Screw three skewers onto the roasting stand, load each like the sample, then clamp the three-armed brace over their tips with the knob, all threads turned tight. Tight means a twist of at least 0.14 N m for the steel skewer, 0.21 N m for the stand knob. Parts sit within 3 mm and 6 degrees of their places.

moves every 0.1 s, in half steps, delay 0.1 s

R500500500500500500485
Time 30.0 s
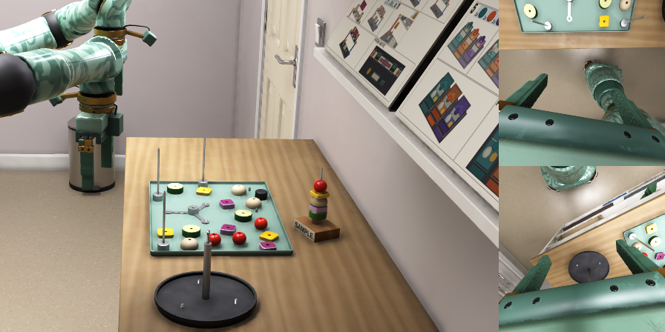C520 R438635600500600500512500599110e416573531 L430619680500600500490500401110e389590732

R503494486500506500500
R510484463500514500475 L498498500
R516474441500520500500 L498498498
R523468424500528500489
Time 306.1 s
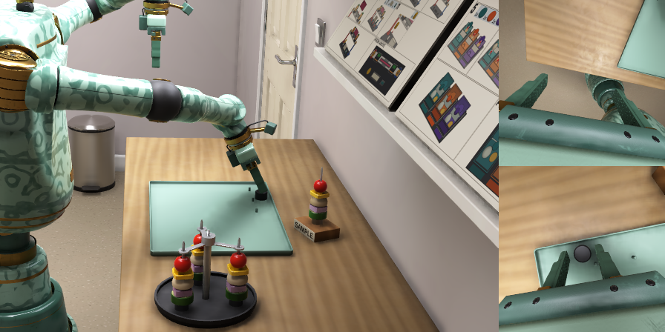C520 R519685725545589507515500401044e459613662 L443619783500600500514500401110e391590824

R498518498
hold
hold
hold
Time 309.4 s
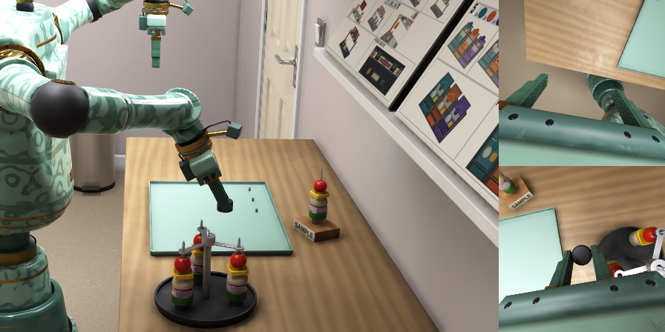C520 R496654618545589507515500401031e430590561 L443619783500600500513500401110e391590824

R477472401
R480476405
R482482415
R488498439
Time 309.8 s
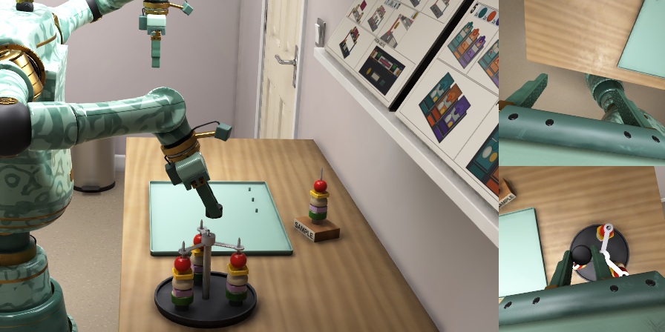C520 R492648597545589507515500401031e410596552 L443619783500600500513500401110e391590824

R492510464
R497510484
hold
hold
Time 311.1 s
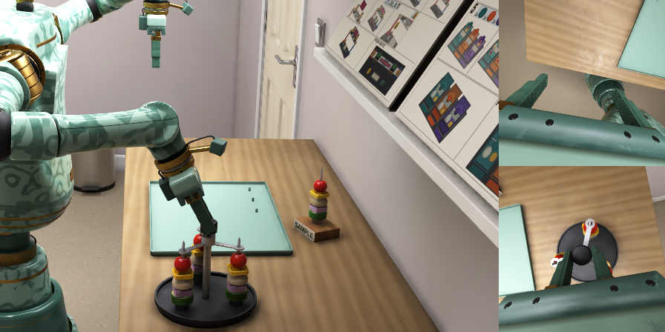C520 R490654591545589507515500401031e403599551 L443619783500600500513500401110e391590824

R500508500
R500500500
hold
hold
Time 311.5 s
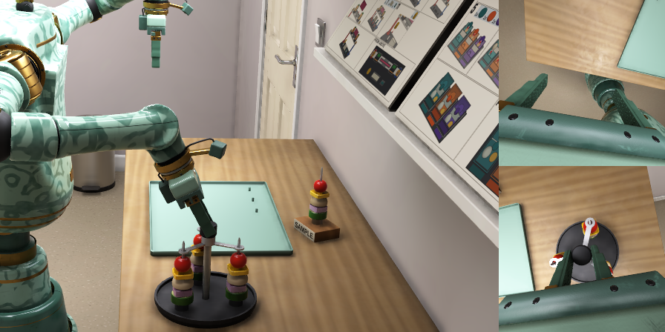C520 R490654591545589507515500401031e403599551 L443619783500600500513500401110e391590824

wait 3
R500500502500500500514
R500500502500498502512
R500500502500486504500
R500498502498472504500
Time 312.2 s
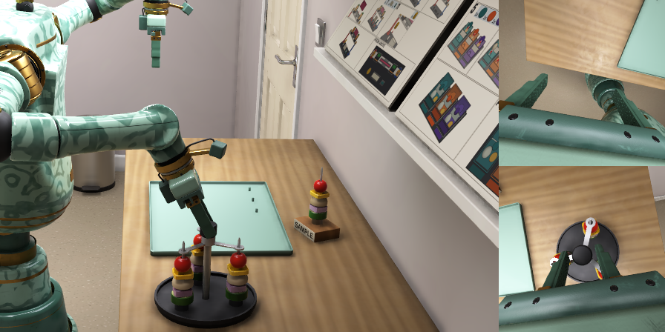C520 R490654591544589507516500401043e404599551 L443619783500600500513500401110e391590824

R498500504496460506500
R496500504497448510500
R496500504495436512500
R496500506493428511500
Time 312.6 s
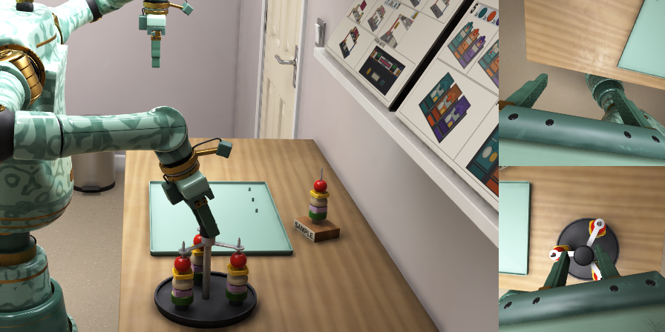C520 R490654592536592517544500410043e406598551 L443619783500600500513500401110e391590824

R496500504489422511500
R494500502487418509500
R494502500486416507500
R496502500484416505500e547478517
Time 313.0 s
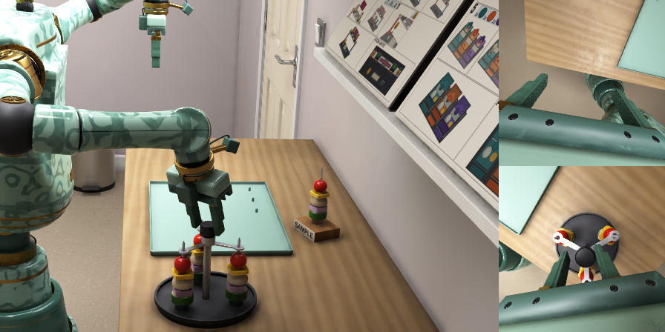C520 R489655592515596525586500449043e414595553 L443619783500600500513500401110e391590824

R498500498482416503500
R498500496482416501500
R500502496484416497500
R502500496484418495500
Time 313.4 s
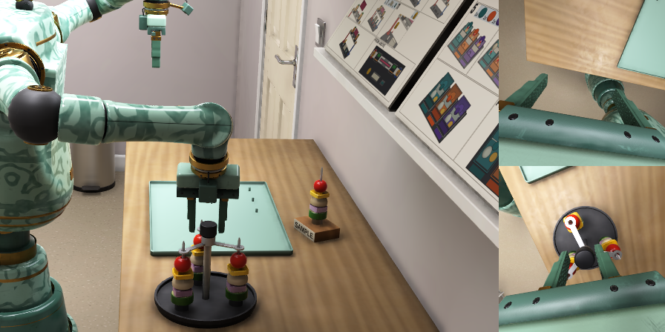C520 R489655592498599517599500511043e423591557 L443619783500600500513500401110e391590824

R502498496485426493500
R502498498487434493500
R502500498491446493500
R502500498494458494500
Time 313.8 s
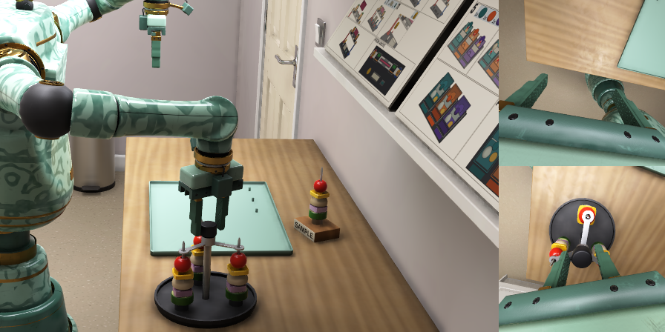C520 R489655591497600504577500564043e426590559 L443619783500600500513500401110e391590824

R502500498496468496500
R502500500498478496500
R500498500498490498500
hold
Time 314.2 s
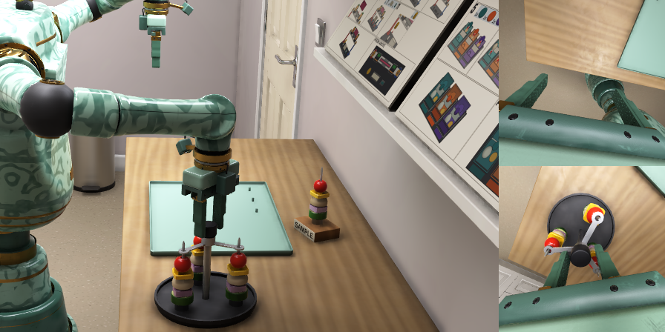C520 R490655591500600500558500582043e426590559 L443619783500600500513500401110e391590824

R500500500500500500500
R500500500
R500498500500496500497
R500498500500474500500
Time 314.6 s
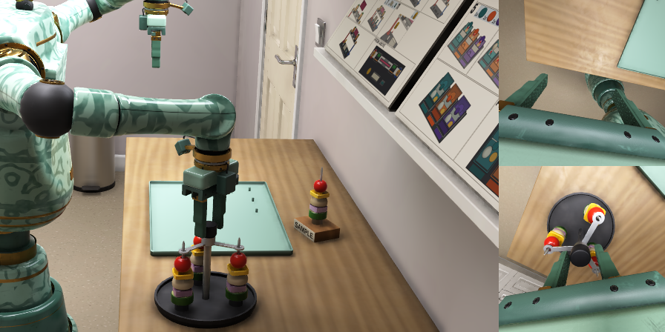C520 R490655591500600500556500583042e426589559 L443619783500600500513500401110e391590824

R498500500500454500500
R498500500500464500500
R500498500500492500460
R500498500500540500500
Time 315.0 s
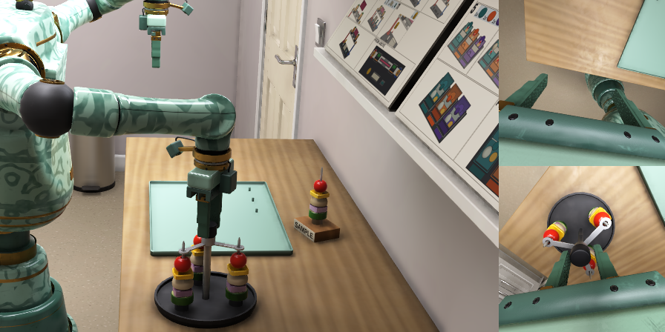C520 R490655590499600500535501594031e426589559 L443619783500600500513500401110e391590824

R500498504500582500500
R500498504500600500500
R500498504500604500500
R500498504500604500500
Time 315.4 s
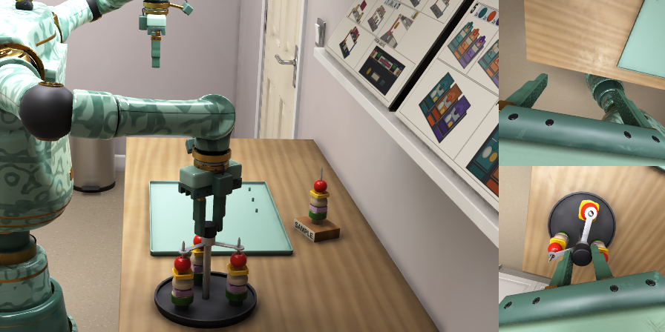C520 R490655590499600500582501557031e426590559 L443619782500600500513500401110e391590824

R500498504500604500500
R500500504500604500500
R500500504500604500500
R500500504500604500500
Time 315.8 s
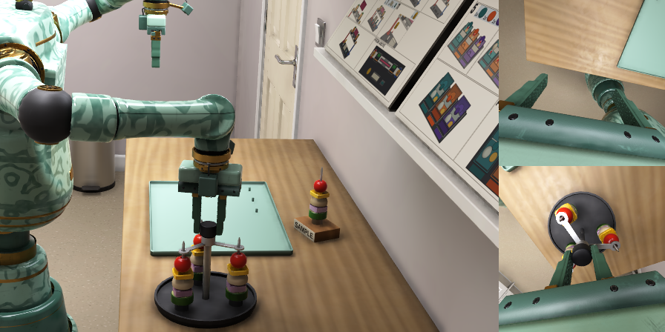C520 R490655590500600500599500483031e426592559 L443619782500600500513500401110e391590824

R500500506502604500500
R500500506502604500500
R502500506500604500500
R502500504500604500500
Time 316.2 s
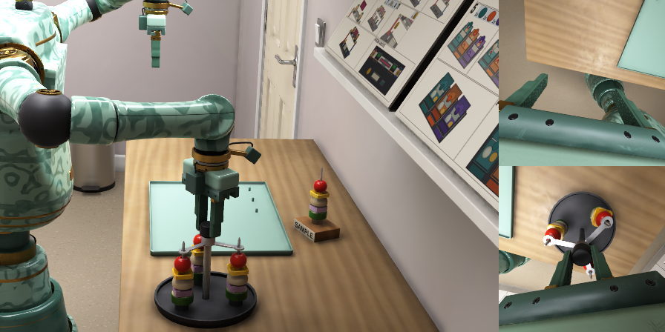C520 R490655590500600499549500413031e426594558 L443619782500600500513500401110e391590824

R502500504502604500500
R502500504502604500500
R502500504500604500500
R502500504502604500500
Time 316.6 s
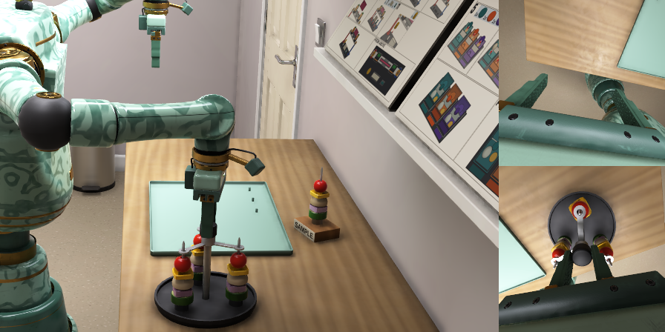C520 R490655590499600499482499402031e426595558 L443619783500600500513500401110e391590824

R502500504502604500500
R502500504500604500500
R502500504500604500500
R502500504502604500500
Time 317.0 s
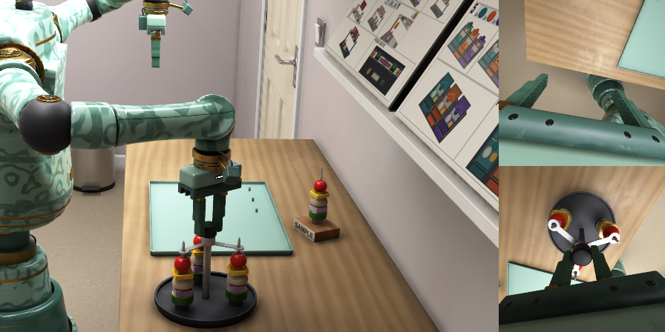C520 R490655590499600499418499443031e426596558 L443619783500600500513500401110e391590824

R500500504500604500500e502484500
R500500504500604500500e502474500
R500500504502606500500
R500500504500604500500
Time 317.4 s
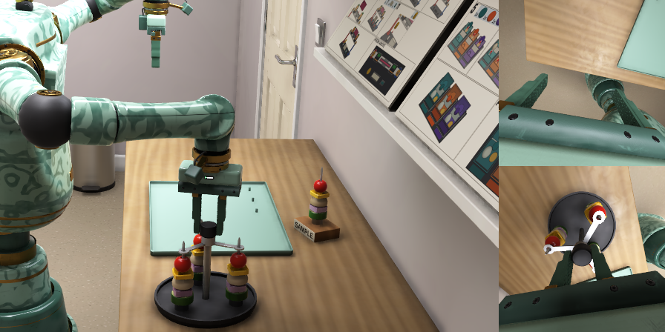C520 R490656590500600500404500528031e426594558 L443619782500600500513500401110e391590824

R500500504500604500500
R500500504502606500500
R500500504502596500500e498498498
R500500504500560500500
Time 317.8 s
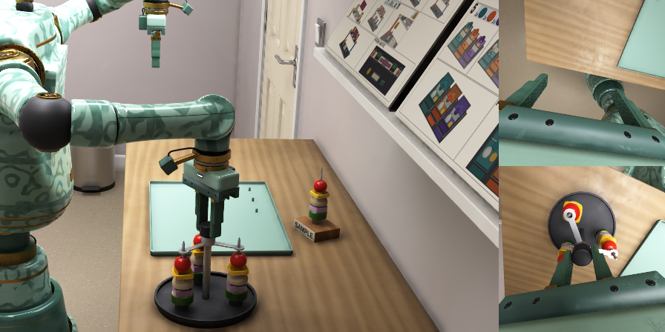C520 R490656590500600500443500582031e426595558 L443619782500600500513500401110e391590824

hold
hold
hold
R500498502
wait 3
R500500504502456500514
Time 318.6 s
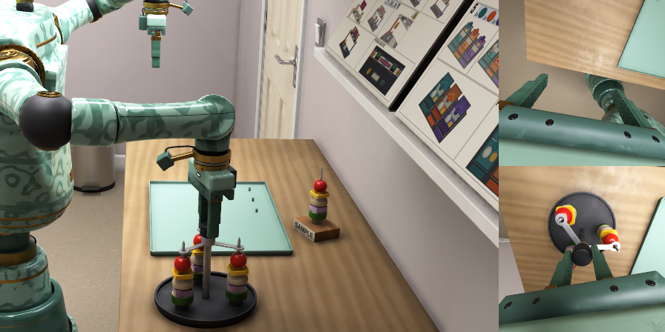C520 R490656590500600500458500591031e426594558 L443619783500600500513500401110e391590824

R500500504502408500509
R500500502500394498500
R500498500500392498500
R498498500500392500500
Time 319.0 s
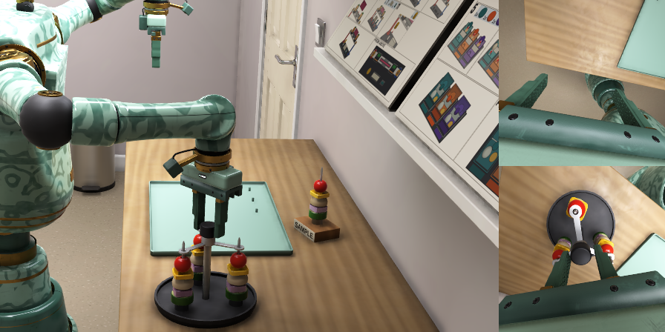C520 R490656591500600500417500555040e426594558 L443619783500600500514500401110e391590824

R498500500500392500500
R500500500500392498500e502490500
R500498500500392498500
R500498500500390498500
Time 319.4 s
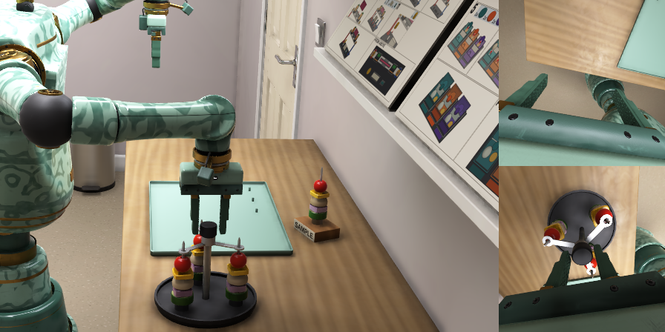C520 R490656591500600500406500465040e426593559 L443619783500600500513500401110e391590824

R498500498498390500500
R498500498498392500500
R500498500500392500500
R500498500502392500500
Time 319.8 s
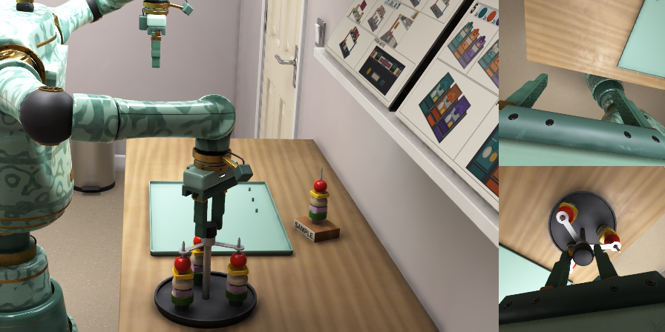C520 R490656591499600500454499411040e426592559 L443619783500600500513500401110e391590824

R500500500500392498500e502490498
R500500500500394498500
R498498500500390500500
R498498500500390500500
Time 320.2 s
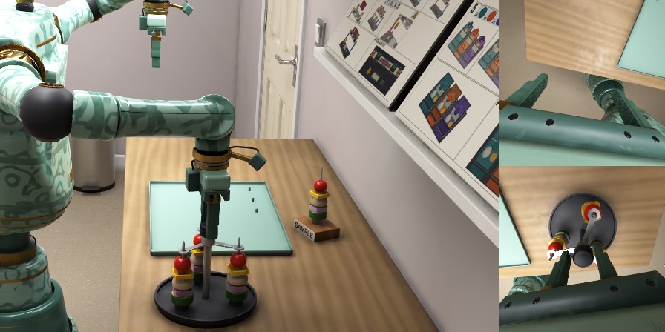C520 R490656591500600500534500406040e426591559 L443619783500600500513500401110e391590824

R500498500500392500500
R500500500500392500500
R500500500500392500500
R498500500500392500500e500490500
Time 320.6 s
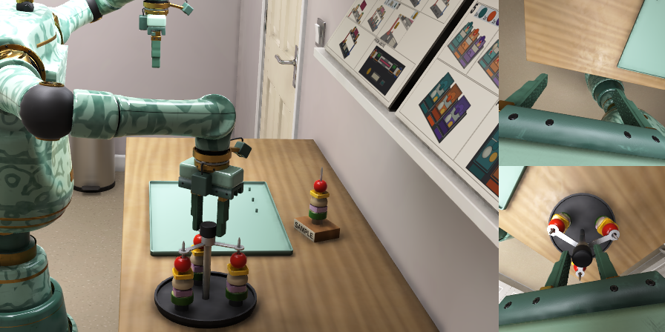C520 R490656591500600500593500463040e426590559 L443619783500600500513500401110e391590824

R498498500500392500500
R500498500500390498500
R500500500500392500500
R500500500500392500500
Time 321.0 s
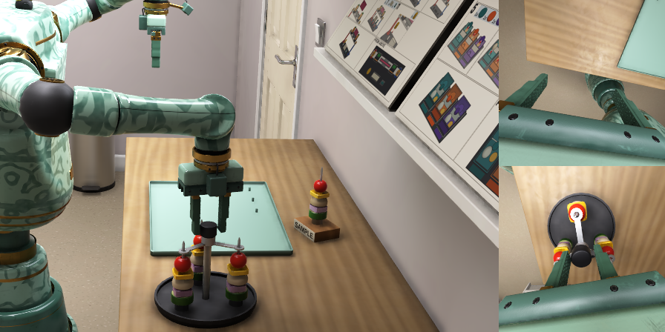C520 R490656591500600500590500544040e426589559 L443619783500600500513500401110e391590824

R500498500500398500500
R498498500500434500500
R498500500500480500460
R500500498500538500500
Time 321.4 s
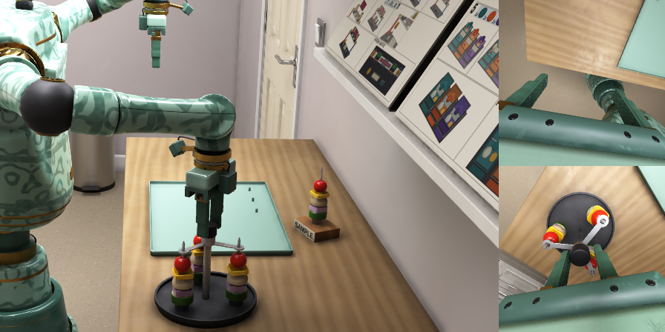C520 R490655591500600500540500592040e426589559 L443619783500600500513500401110e391590824

R500500500500582500500
R500500504500600500500
R500500504500604500500
R500500504502606500500
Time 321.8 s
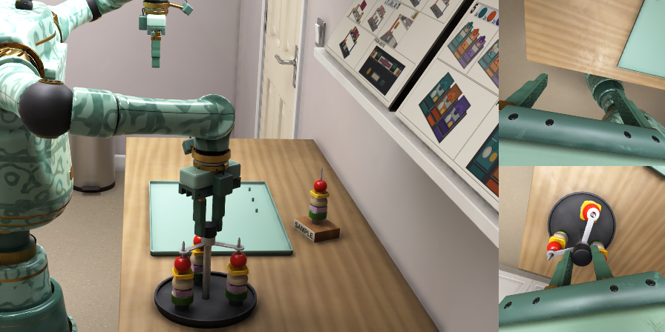C520 R490656590500600500578500562031e426590559 L443619783500600500513500401110e391590824

R500500504502604500500
R500500504500604500500
R500500504502606500500
R500500504502604500500
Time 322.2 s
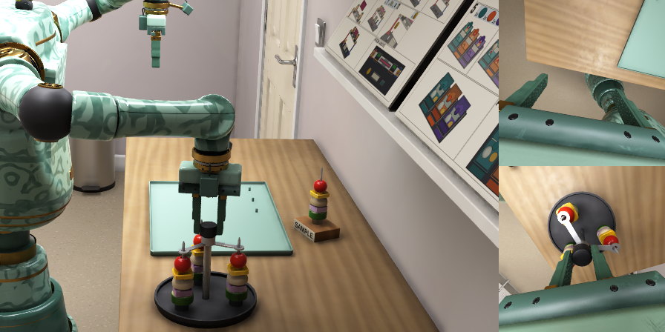C520 R490656590500600499599500488031e426591559 L443619782500600500513500401110e391590824

R500500504500604500500
R500500504502604500500
R500500504502604500500
R500500504500604500500
